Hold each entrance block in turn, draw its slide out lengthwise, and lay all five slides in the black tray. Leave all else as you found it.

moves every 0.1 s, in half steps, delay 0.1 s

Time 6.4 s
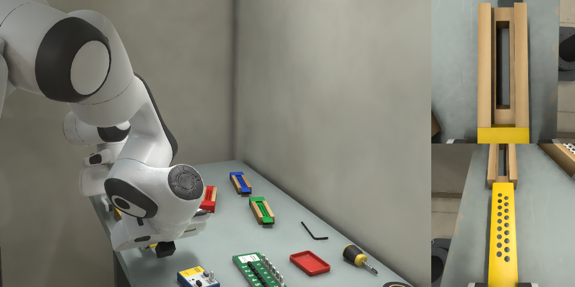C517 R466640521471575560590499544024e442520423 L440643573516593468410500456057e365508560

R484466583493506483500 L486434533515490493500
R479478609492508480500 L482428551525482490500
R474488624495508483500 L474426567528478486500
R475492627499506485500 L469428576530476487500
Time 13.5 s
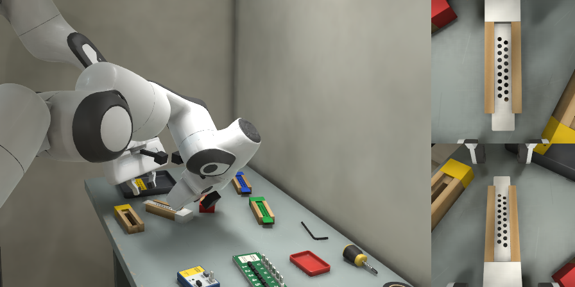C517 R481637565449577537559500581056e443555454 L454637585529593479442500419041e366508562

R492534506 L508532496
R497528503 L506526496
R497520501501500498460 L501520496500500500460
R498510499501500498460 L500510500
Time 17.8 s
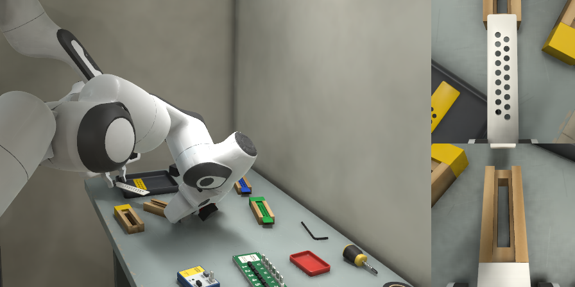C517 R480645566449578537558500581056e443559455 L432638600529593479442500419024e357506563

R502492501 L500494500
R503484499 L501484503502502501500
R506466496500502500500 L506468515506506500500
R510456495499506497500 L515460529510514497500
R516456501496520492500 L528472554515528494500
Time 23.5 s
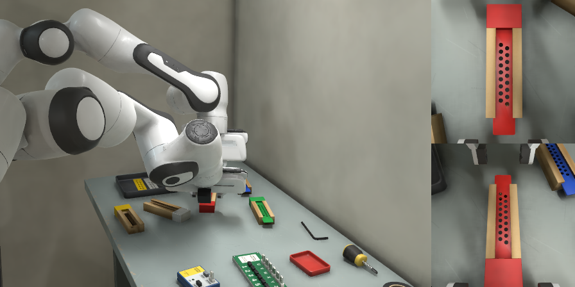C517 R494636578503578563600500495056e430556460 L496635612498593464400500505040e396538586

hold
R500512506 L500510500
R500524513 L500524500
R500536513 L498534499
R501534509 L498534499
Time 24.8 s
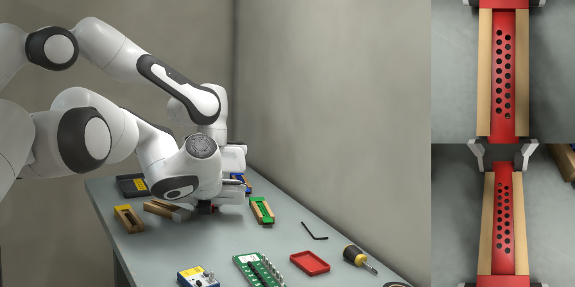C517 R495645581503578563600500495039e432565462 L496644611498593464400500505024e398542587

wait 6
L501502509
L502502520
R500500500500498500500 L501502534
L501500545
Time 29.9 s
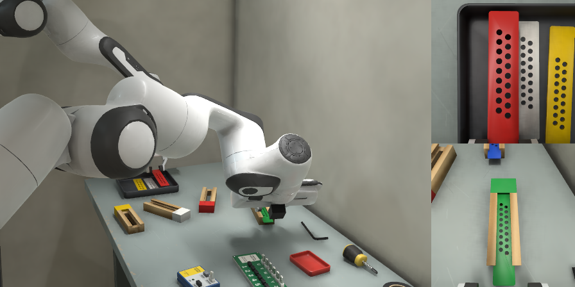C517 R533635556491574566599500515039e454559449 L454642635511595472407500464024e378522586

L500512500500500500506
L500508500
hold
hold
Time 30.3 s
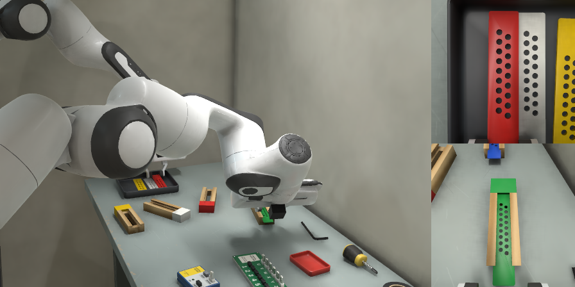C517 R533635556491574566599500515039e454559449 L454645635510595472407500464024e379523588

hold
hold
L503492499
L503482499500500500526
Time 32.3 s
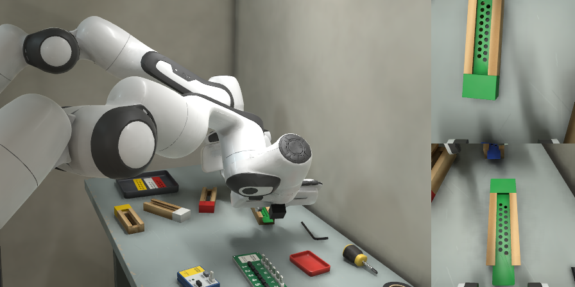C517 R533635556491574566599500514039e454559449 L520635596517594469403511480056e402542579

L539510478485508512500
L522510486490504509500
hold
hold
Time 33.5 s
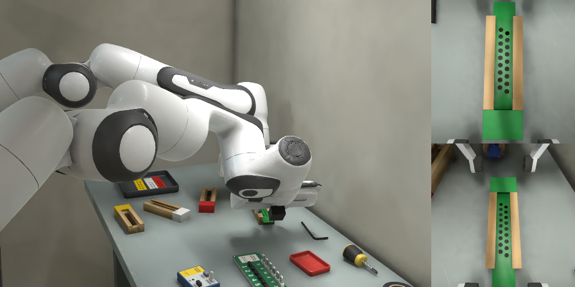C517 R533637557490574566599500515039e454561449 L528639590506592460401500485056e412563579

R498530506 L501530492
R499524504 L501522496
R499514502500500500460 L501514498498500499460
R500508500 L501508498498500499460
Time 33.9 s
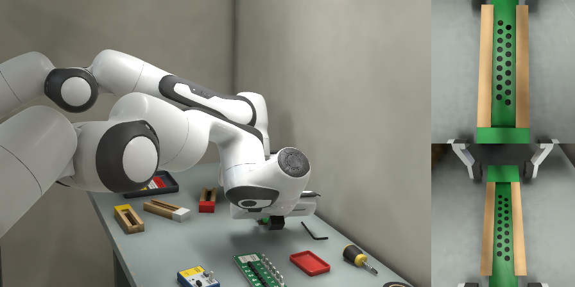C517 R533643558490574566599500515039e454566451 L528645588506591460401500485056e413566578

L500502500500500500460
R500500500
L500500500500500500460
hold
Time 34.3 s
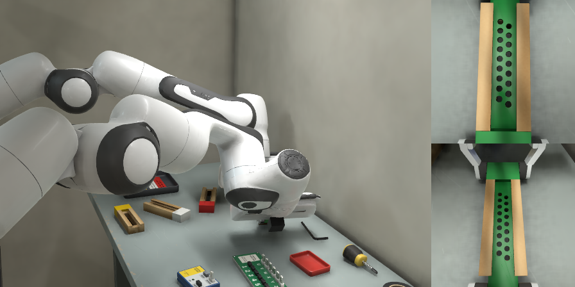C517 R533644557490574566599500515024e455567451 L528646588506591460401500485040e413567579

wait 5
R501500492
R502500482
R505500466
R507500456
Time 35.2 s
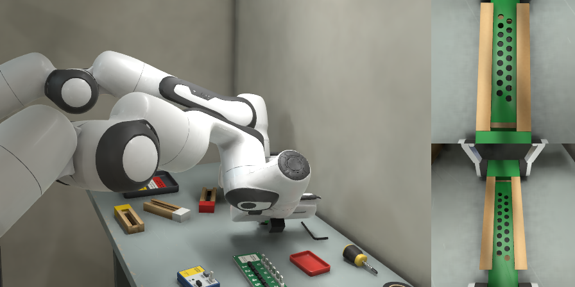C517 R533644556491574566599500515024e455565450 L528646588506591460401500485040e413567579

R508500446
R508500439
R510500436
R511500438
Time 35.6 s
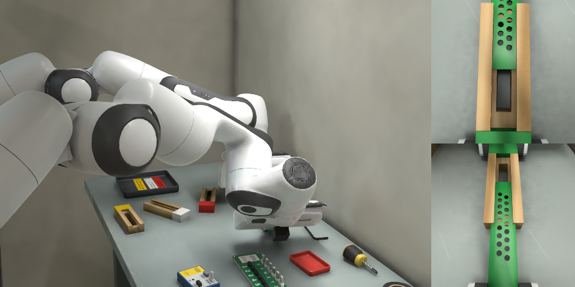C517 R534644544491574567599499514024e455556446 L528646588506591459401500485040e413567579

R508500446
R507500456
R504500470
R502500482 L500500500500500500517
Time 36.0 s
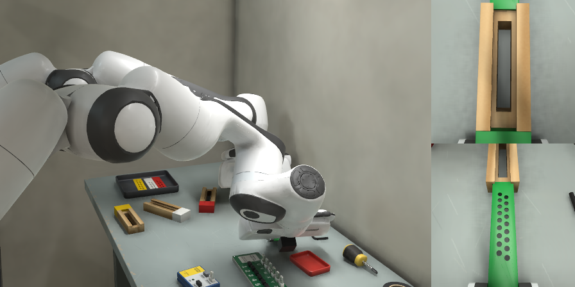C517 R536644533491574566599499515024e456549441 L528646588506591460401500485040e413567579

R501496492
R501496496
R501498498
hold
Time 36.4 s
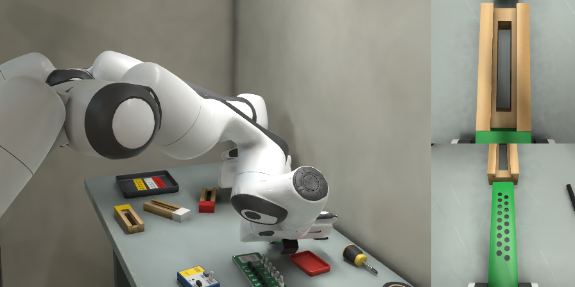C517 R537643530490574566599500515024e456548440 L528646588506591459401500485057e413567579

hold
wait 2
R499490502 L500498500
R494480504 L499494502
R479468518496498494500 L499484504
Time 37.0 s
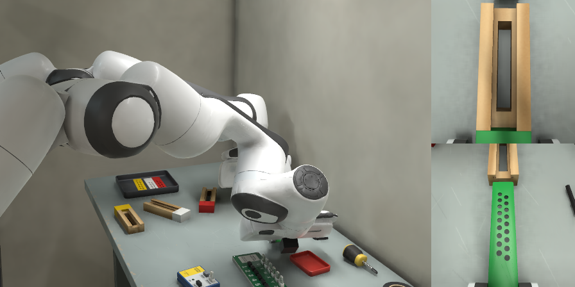C517 R537642530490574566599500515024e456547440 L528645588506591459401500485057e413567579

R458464536491498489500e455474518 L500474506500500500524
R430468560489496483500 L497460514503500497500
R413476574487494483500 L494454523506498494500
R404486581488494485500 L488454540509494486500
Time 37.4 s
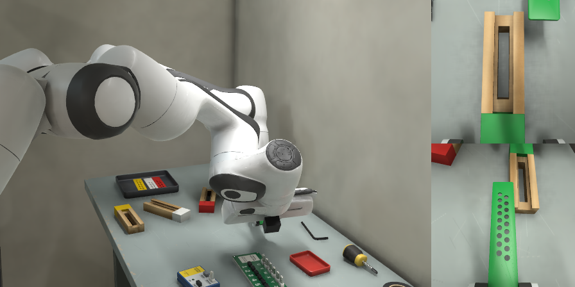C517 R526635539495579561598492518024e448542443 L528639590508592461401502485075e412564579

R403490585492494487500 L478466558513492481500
R400498586495492490500 L470476574514490479500
R401498584498492493500 L467486577514488479500
R403498583499492496500 L463494582508488482500
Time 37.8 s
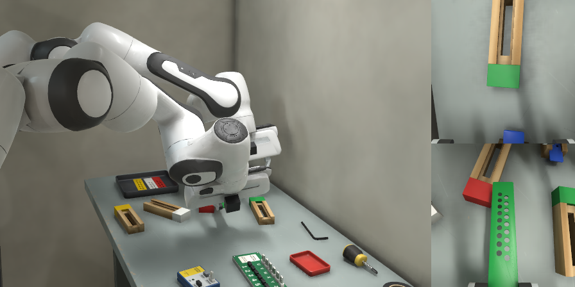C517 R504633557499582557596485523024e437542450 L523632604523593470404517479080e405548581

R401498584501490496500 L464496580505492487500
R403502585503490499500 L469496572500492489500
R403502585504490501500 L475496555497494490500
R401502584504490501500e464542530 L481494538498496493500
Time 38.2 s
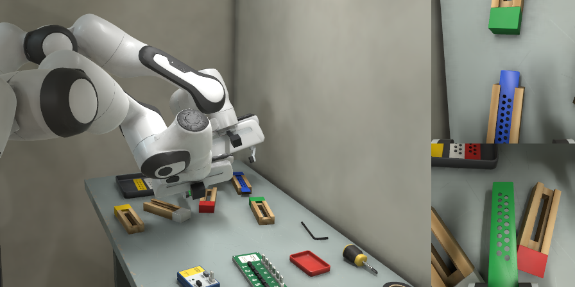C517 R483633576497582557594484529024e428547456 L515631620535590474408528473080e398542586

R401504584504490501500e464550530 L489494526498498495500
R402506582505490504500e471558528 L494498511
R406506582507490505500 L498500506
R412508575507490505500
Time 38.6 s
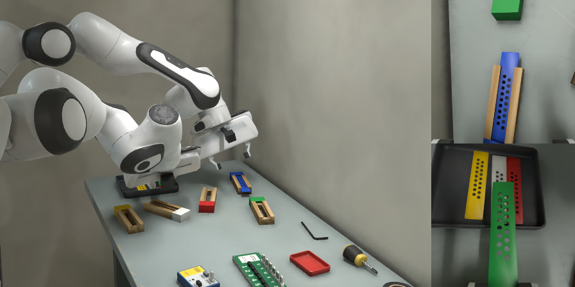C517 R461634594491581558592485536024e421558463 L513630625538588473409530471080e396540589

R425508565507490505500
R449506544507492505500
R469504527
R487502512
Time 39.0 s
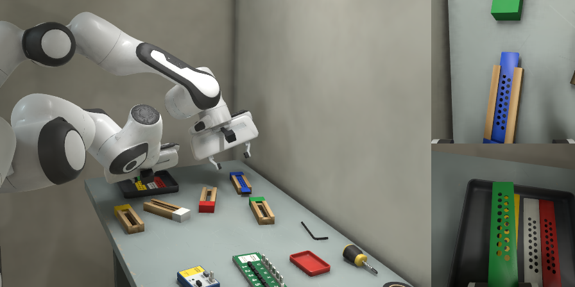C517 R447635606485579560590486541024e418573467 L513630625538589473409530471080e396540589

R497502503502498501500
hold
hold
hold
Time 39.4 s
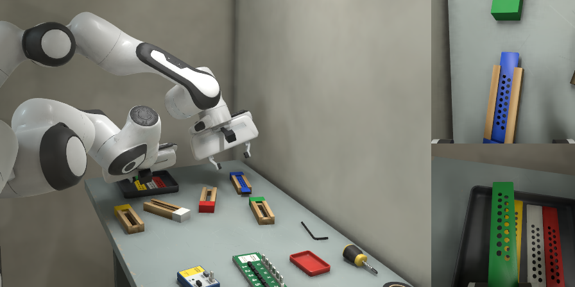C517 R446636607484578560590486542024e419576467 L513630625538589473409530471080e396540589

hold
R502510501
R502522501
R503532499
R500530500
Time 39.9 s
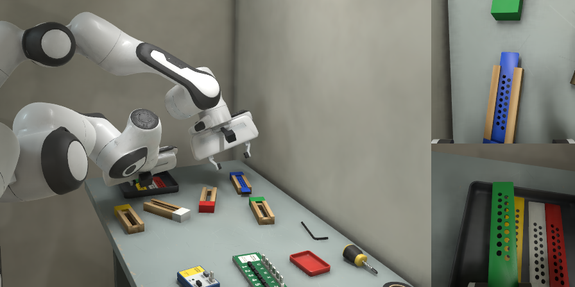C517 R446639607484578560590486542024e419578467 L513630625538589473409530471080e396540589

R500524500
R500518500500500500510
R502510501500500500506
R500504500
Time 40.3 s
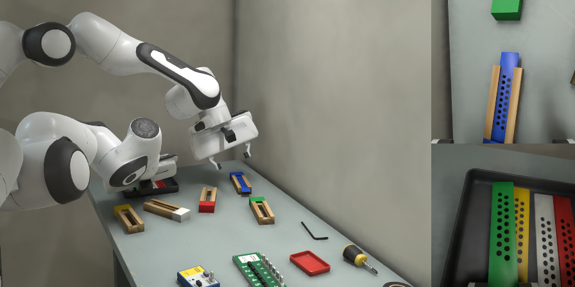C517 R446643607484578560590486542025e419582467 L513630625538589473409530471080e396540589

hold
hold
hold
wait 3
R500492500 L499504508499502504500
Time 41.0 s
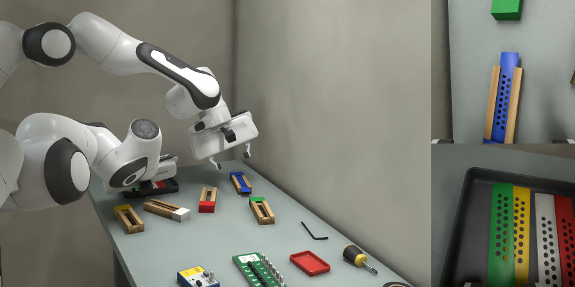C517 R446644607484578560590486542030e420582467 L513630625538589473409530471080e396540589

R502480501500500500510 L500510519497506509500
R507458498500502500500 L498518535490512516500
R520444490498504499500 L499522546486516521500
R555444477496510499500 L497522546485516520500
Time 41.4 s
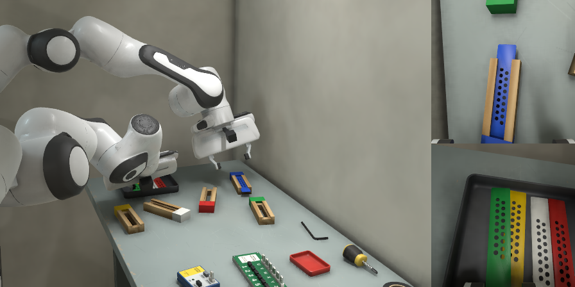C517 R447639607484578560590486541030e419578467 L513632629530590468406523475080e398546592

R590456459492516497500 L498518531484512516500
R613470450492518499500 L497510516489506509500
R615480449495518502500 L497506508
R616490445497516503500 L500500500498502499500
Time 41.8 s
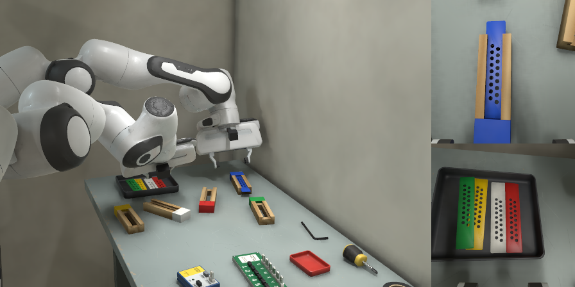C517 R463629599491580559594486533040e423565464 L512636635516589457402509482080e403565597

R618490446498516506500
R616490447499514508500
R616492447501512509500
R604490451502510511500e544502483
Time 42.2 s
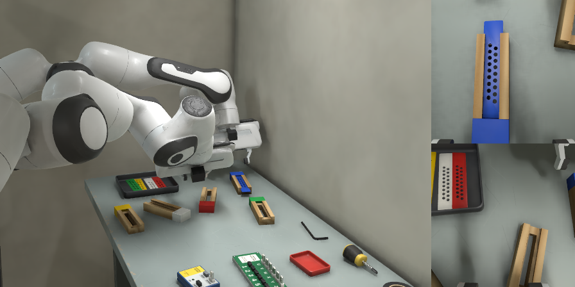C517 R489627588495581559597491521040e432561461 L512636635515589456402509483080e403566598

R588490461504510512500
R560490474505508510500
R538494483504504508500
R513498494
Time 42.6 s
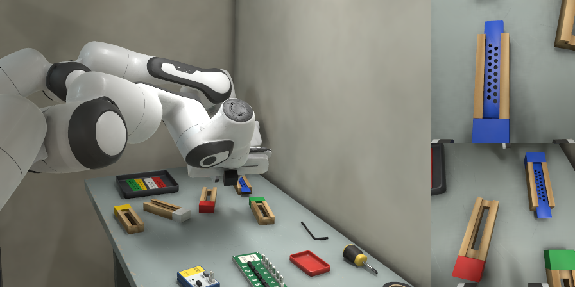C517 R508625579492578562599498514040e441561457 L512636635516589456402509483080e403566598

hold
R500500500
hold
L500502500
R500500500 L502510494
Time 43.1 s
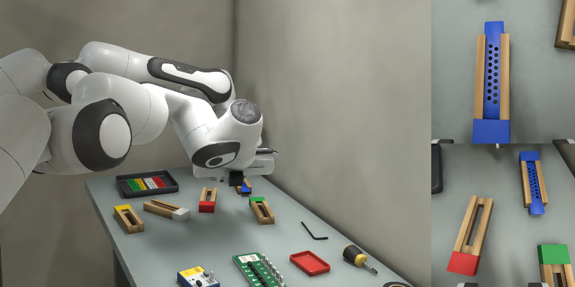C517 R510625578491578562599500514040e442561457 L512636635516589456402509483080e403566598

L504522489
L505532487
L503534491
L502528494
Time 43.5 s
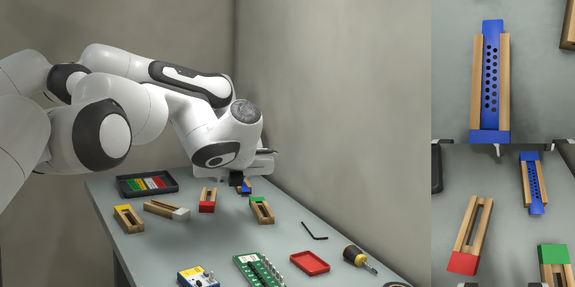C517 R510625578491578562599500514040e442562457 L513640634515589456402509483080e404567597

L501518496500500500460
L500510500500500500460
L500504500502500501460
hold
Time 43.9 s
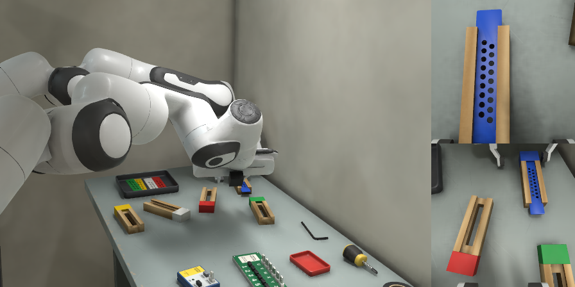C517 R510625578491578562599500514040e442561457 L513645633515589456402509483080e404569597

L503500499500500500500
L500500500500500500460
L498502499500500500460
L500500500500500500490
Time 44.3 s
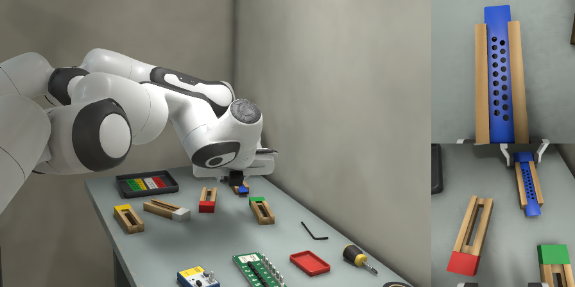C517 R510625578491578562599500514040e442561457 L513645633515589457402509483041e404569597

L499500502500500500490
L500502500500500500490
hold
hold
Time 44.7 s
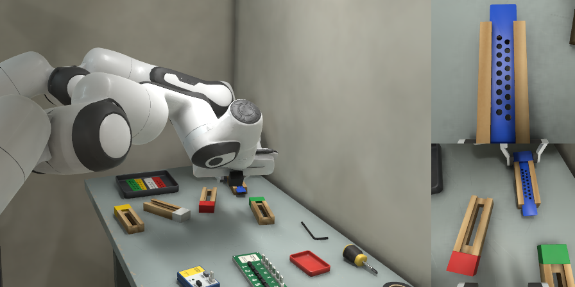C517 R510625578491578562599500514040e442561457 L513645633515589457402509483040e404569597

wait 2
L500492500
L500482500
L499460497
L496446486499502502500
